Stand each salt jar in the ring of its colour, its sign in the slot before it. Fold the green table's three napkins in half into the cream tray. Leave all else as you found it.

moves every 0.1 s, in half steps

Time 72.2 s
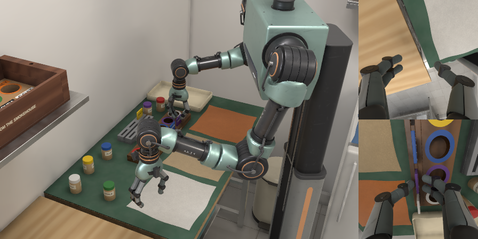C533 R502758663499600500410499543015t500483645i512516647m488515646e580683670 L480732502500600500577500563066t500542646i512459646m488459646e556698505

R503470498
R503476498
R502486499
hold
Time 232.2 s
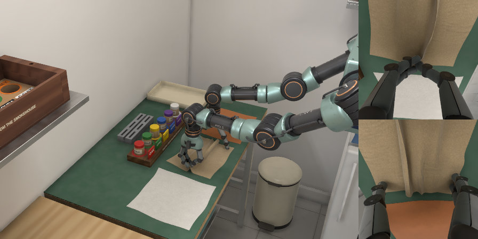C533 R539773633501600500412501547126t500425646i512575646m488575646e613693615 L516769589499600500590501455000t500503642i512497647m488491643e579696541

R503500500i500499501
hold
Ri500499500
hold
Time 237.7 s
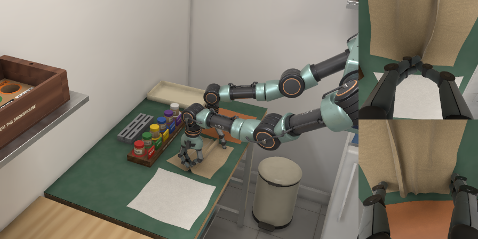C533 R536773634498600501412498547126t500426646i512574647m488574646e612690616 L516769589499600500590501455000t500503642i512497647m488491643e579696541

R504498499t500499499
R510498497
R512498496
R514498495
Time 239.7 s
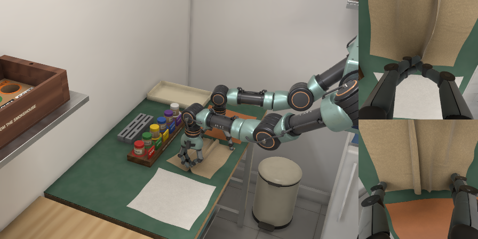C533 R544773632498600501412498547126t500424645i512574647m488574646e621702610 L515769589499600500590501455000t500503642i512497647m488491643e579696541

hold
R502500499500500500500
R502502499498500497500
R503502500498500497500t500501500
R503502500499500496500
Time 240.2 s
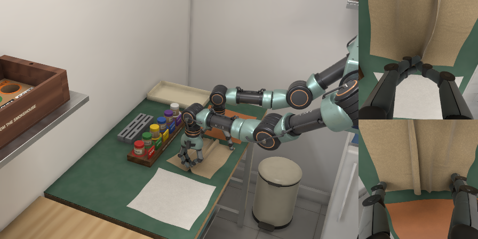C533 R543773632500600500412500547126t500424645i512574647m488574646e619700611 L516769589499600500590501455000t500503642i512497647m488491643e579696541

R503502500499500496500
Ri500499500
R503504500m500499500
hold
R503504500
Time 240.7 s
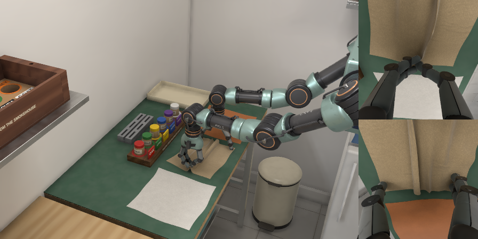C533 R543773632501600500412501547126t500425645i512574646m488574646e618699612 L516769588499600500590501455000t500503642i512497647m488491643e579696541

R498502501m500500501
R497502502
R495502504
R496502505
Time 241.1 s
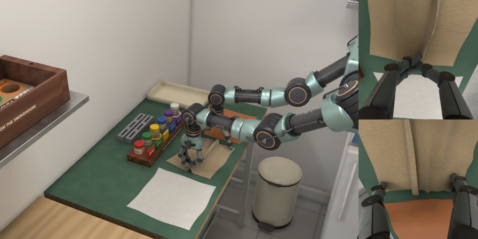C533 R542773633501600500412501547126t500425645i512572647m488573647e617698612 L516769588499600500590501455000t500503642i512497647m488491643e579696541

R494502505i500502499
R494502505i500503499m500502499
R495502506i500504499
R496502505m500504498
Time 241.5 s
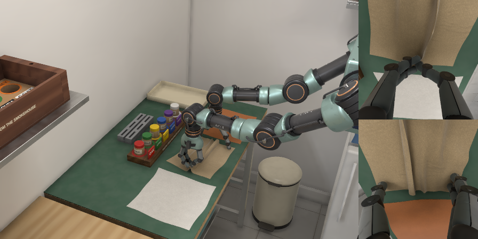C533 R541773633501600500412501547126t500425645i512574647m488570648e615695614 L516769588499600500590501455000t500503642i512497647m488491643e579696541

R496502505
R498502504i500499500m500507497
Rm500508497
Rm500508497
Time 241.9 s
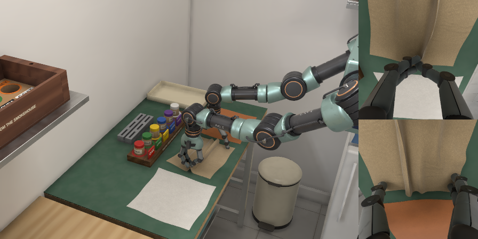C533 R539773634501600500412501547126t500425645i512574646m488572647e613693615 L516769589499600500590501455000t500503642i512497647m488491643e579696541

Rm500507497
R506500501m500505498
R506500501500500500500m500501499
R506502501502500503500m500497501
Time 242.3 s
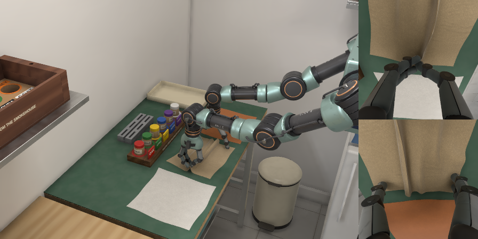C533 R539773634501600500412501547126t500425645i512574646m488578645e614693615 L515769589499600500590501455000t500503642i512497647m488491643e579696541

R507504500502500506500i500500501m500496502
R507504500502500506500
R507506500502500506500t500501501
Ri500499500
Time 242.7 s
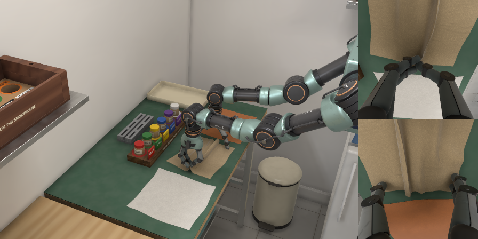C533 R539773634497600501412497547126t500424645i512574647m488575646e616697613 L516769589499600500590501455000t500503642i512497647m488491643e579696541

hold
hold
Rt500501501
hold
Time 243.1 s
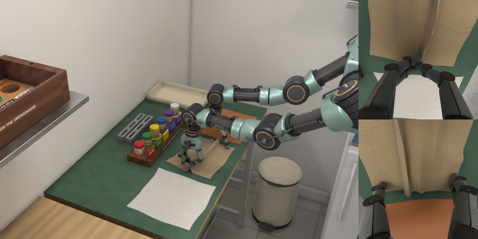C533 R539773634497600501412497547126t500424646i512573647m488574647e616697614 L516769589499600500590501455000t500503642i512497647m488491643e579696541

R507508500
R510508497
R512508499t500501500
R513508497
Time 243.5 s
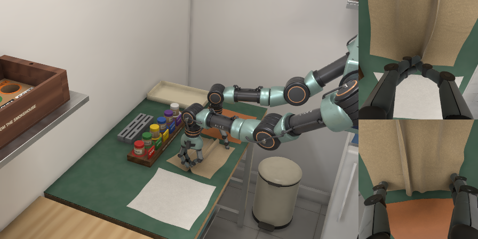C533 R540773634497600500412497547126t500427646i512573647m488574647e617697613 L515769588499600500590501455000t500503642i512497647m488491643e579696541

R513508497
R513508497t500498499
R515510496
R516508498t500496499
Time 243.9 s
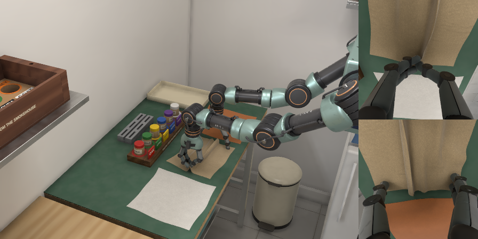C533 R541773634497600501412497548126t500429647i512573647m488574647e618699612 L515769588499600500590501455000t500503642i512497647m488491643e579696541

R516508498t500495498
R515510496t500494498
R515510496
R515510496t500493497
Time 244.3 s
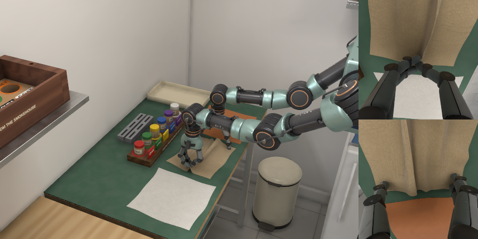C533 R542772634496600501412497548126t500428647i512573647m488574647e620701611 L515769589499600500590501455000t500503642i512497647m488491643e579696541

R516508495
R516508495t500493497
R515508496t500494498
R513508497
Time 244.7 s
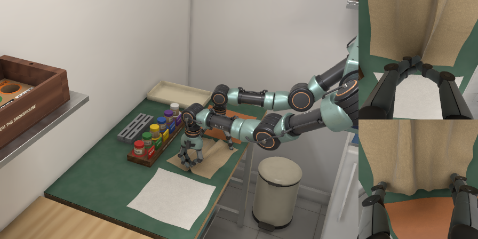C533 R544773633497600501412497547126t500424645i512573647m488574647e621702610 L516769589499600500590501455000t500503642i512497647m488491643e579696541

R515508496t500495498
R515508496
R515508496
R510508497t500497499
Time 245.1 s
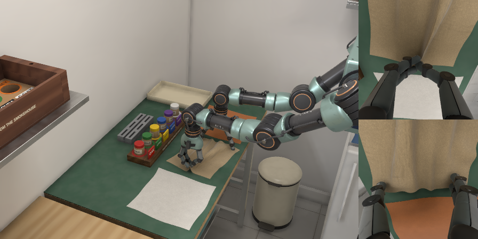C533 R545773633497600501412497547126t500423645i512573647m488574647e623704609 L516769589499600500590501455000t500503642i512497647m488491643e579696541

Rt500498499
hold
Rt500499499
hold
R503498500500500500500
Rt500499500
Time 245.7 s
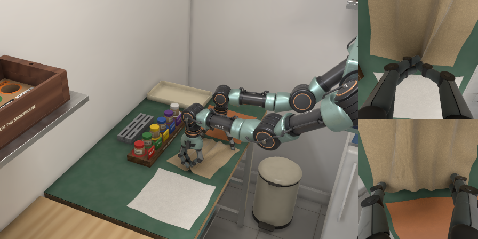C533 R545773633498600500412498547126t500423644i512573647m488574647e622703610 L516769589499600500590501455000t500503642i512497647m488491643e579696541

Rt500500501
R500494500t500502501
R499488498500502500500t500503501
R497486500t500503501
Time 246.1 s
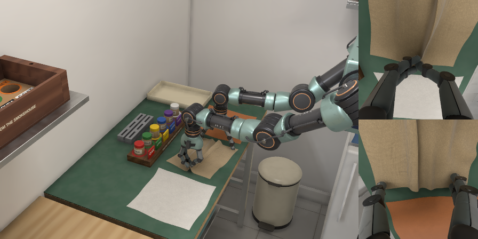C533 R545772633498600500412498548126t500424645i512573647m488574647e622703610 L515769589499600500590501455000t500503642i512497647m488491643e579696541

R499490498500502500500t500501500
R500496500
hold
Rt500501500m500499500
Rt500510500i500491500m500491500
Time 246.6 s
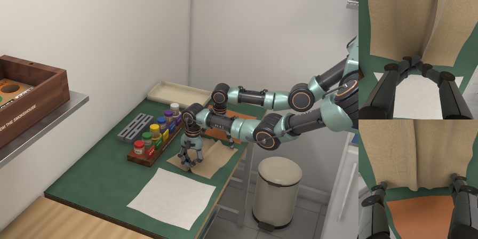C533 R544771633498600500413498548126t500425645i512573647m488574647e622703610 L515769589499600500590501455000t500503642i512497647m488491643e579696541

Rt500512500i500488500m500488500
Rt500511500i500489500m500489500
Rt500508500i500490500m500489500
Rt500506500i500490500m500489500
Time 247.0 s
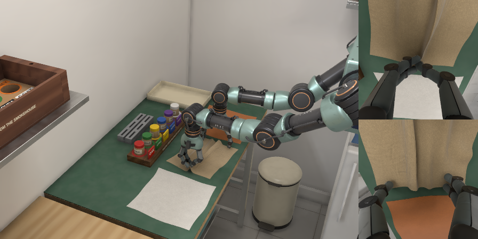C533 R544771633498600500413498548103t500439646i512560647m488560647e622703610 L515769589499600500590501455000t500503642i512497647m488491643e579696541

Rt500505500i500490500m500489500
Rt500506500i500490500m500489500
Rt500507500i500490500m500489500
Rt500508500i500489500m500489500
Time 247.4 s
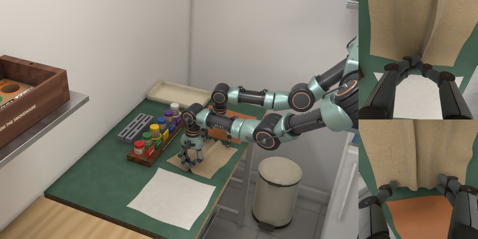C533 R544771633498600500413498548083t500447646i512547647m488546647e622703610 L515769589499600500590501455000t500503642i512497647m488491643e579696541

Rt500508500i500489500m500489500
Rt500508500i500489500m500495500
Rt500508500i500495500m500495500
Rt500508500i500496500m500496500
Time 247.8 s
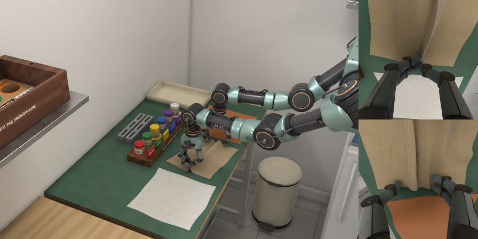C533 R544771633498600500413498548064t500455646i512536647m488537647e622703610 L515769589499600500590501455000t500503642i512497647m488491643e579696541

Ri500499500m500499500
Rt500506499i500493499m500494499
Ri500499500m500498500
Rt500506499i500495499m500495499
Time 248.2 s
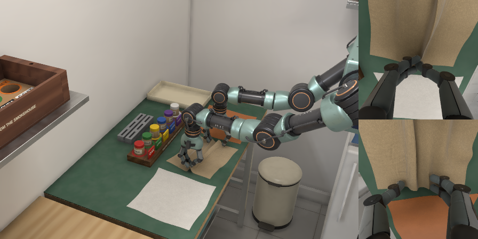C533 R544771633498600500413498548051t500464645i512531647m488532647e622703610 L515769589499600500590501455000t500503642i512497647m488491643e579696541

Rt500502500i500502500m500501500
hold
hold
Ri500501500
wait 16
R502496499
R502494499502500499500
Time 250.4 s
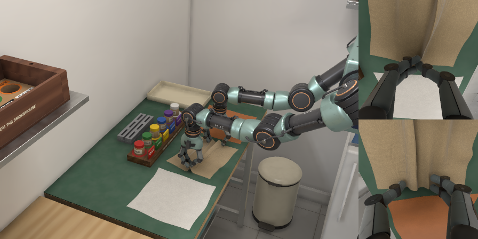C533 R544771633498600500413498548050t500466645i512533647m488533646e622702610 L515769589499600500590501455000t500503642i512497647m488491643e579696541

R502494499500502497500
R502494499
R502496499
hold
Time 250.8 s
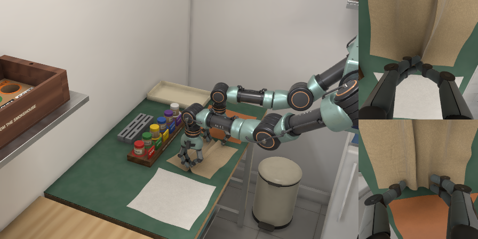C533 R544771633499600500413499549050t500466645i512533647m488533646e621702610 L515769589499600500590501455000t500503642i512497647m488491643e579696541

R503498498502502499500
hold
R503498498500500500500
hold
hold
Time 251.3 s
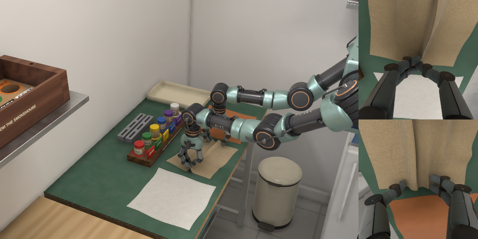C533 R544771633500600501413499550050t500466645i512533647m488533646e621702610 L515769589499600500590501455000t500503642i512497647m488491643e579696541

hold
Lt500491495i500513494m500503499
Lt500508501i500495499m500491502
Lt500524503i500478500m500480503
Lt500528504i500472501m500477503
Lt500524502i500475501
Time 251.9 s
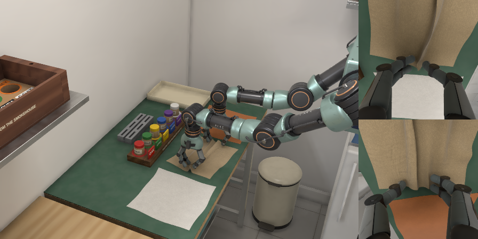C533 R544771633500600501413499550050t500466645i512533647m488533646e621702610 L515769589499600500590501455018t500517645i512486646m488479646e579696541

Lt500512500i500486500
hold
R502498499 Li500498500
hold
hold
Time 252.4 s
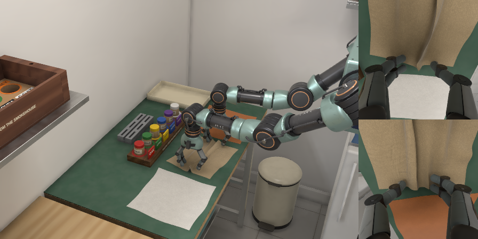C533 R544771633500600501413499550050t500466645i512533647m488533646e620701610 L515769589499600500590501455050t500534645i512467647m488467647e579696541

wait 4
R503496500 L503496498
R501494502 L504494499
R498488501500498500500 L507490500
R497484502 L508486501
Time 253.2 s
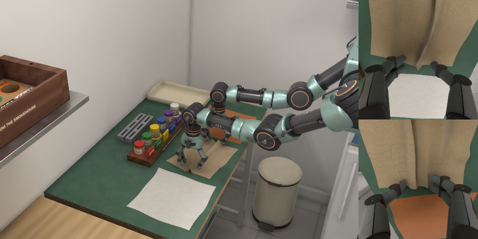C533 R543770633500600501413499549050t500466645i512533647m488533646e620701610 L516768589499600500590501455050t500534645i512467647m488467647e580697541

R495480504500496500500 L508484501
R494478505500496500500 L508482501
R494476505500494500500 L511480501
R496480505 L511482501
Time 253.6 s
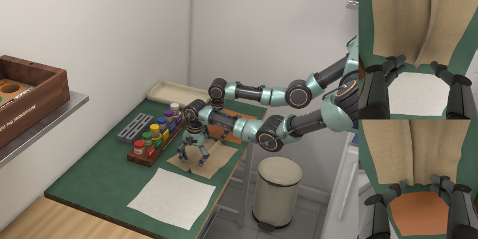C533 R542766634500600501411499547050t500466645i512533647m488533646e619700611 L517765589499600500590501456050t500534645i512467647m488467647e582698541

R498482504 L508488501
R497486502500498500500 L506490501
hold
R500496500
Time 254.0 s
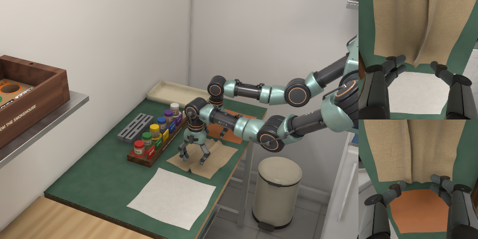C533 R541764635500600500411500545050t500466645i512533647m488533646e618698612 L518764590499600500590501455050t500534645i512467647m488467647e583699541

hold
hold
hold
B496504496
B488513487
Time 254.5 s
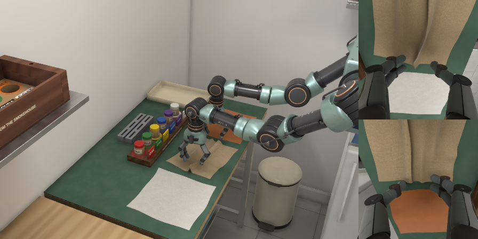C533 R542764635500600500411500546050t500466645i512533647m488533646e618698612 L519764590499600500589501455050t500534645i512467647m488467647e583699541

R505496496 B477525475
B468535467
R506490488501500502500 B464539464
R504492489 B468535468
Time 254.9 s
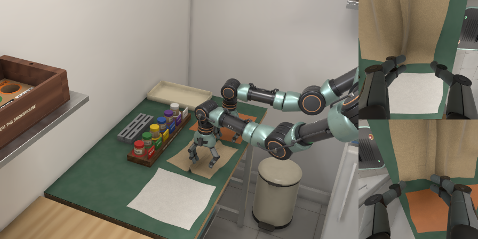C533 R556763627499600501416499554050t500466645i512533647m488533646e629699598 L529763584499600501585501447050t500534645i512467647m488467647e588699532

B478525476
B490511488
hold
hold
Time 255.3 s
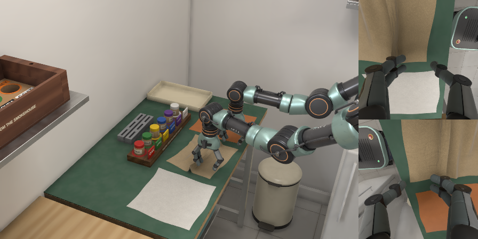C533 R560764625500600500417500556050t500466645i512533647m488533646e633698592 L531764583499600500583501444050t500534645i512467647m488467647e588698527

hold
hold
hold
hold
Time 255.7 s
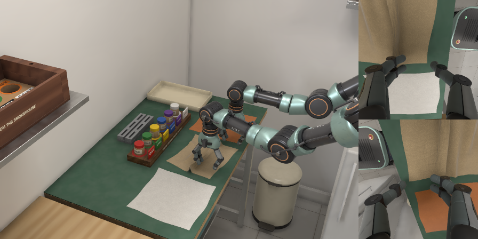C533 R560763625499600500417499556050t500466645i512533647m488533646e633699592 L532763583499600501583501444050t500534645i512467647m488467647e589699527

hold
hold
L501498502
hold
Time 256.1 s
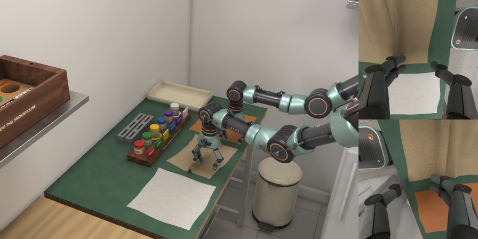C533 R560764625500600500417500556050t500466645i512533647m488533646e633699592 L531764583499600500583501444050t500534645i512467647m488467647e589699527

Rt500501500i500499500m500499500 L505498496t500499500i500502500m500501500
R502502496t500507499i500494499m500495499 L503502498t500493499i500506499m500506499
R502508496500498500500t500501500i500499500m500499500 L502508499500498500500t500498500i500502500m500502500
R500512497500496500500t500508499i500494499m500494499 L499512498500496500500t500492499i500507499m500507499
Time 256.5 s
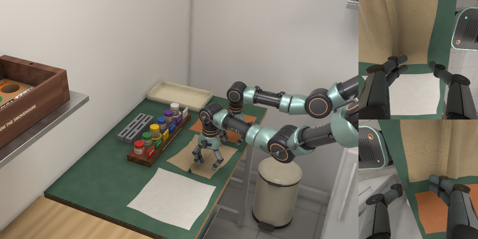C533 R560765625500600500417499556044t500469645i512530646m488530646e633698592 L531765583499600500583501445043t500530645i512470647m488470646e589699527

R501516494500496500500t500500501i500500501m500500501 L500518497500494500500t500501500i500499500m500499500
R500520493500494500500t500499501 L502520496500492500500i500499500m500499500
R500522493 L505522496500492500500t500503501
R501520494501496502500i500501500 L503520498501494502500
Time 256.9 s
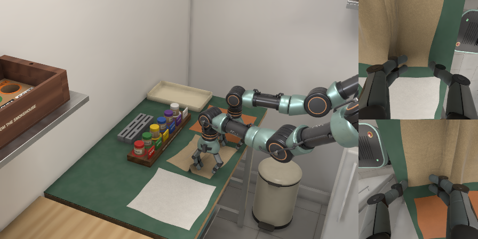C533 R559770624500600500415500553043t500469646i512530647m488530647e632698593 L531770583499600500586501449043t500531645i512470647m488471646e588698527

R501516494501496502500 L502516499501496502500
R501510494 L503510498500496500500
R500504497500498500500 L502506499
hold
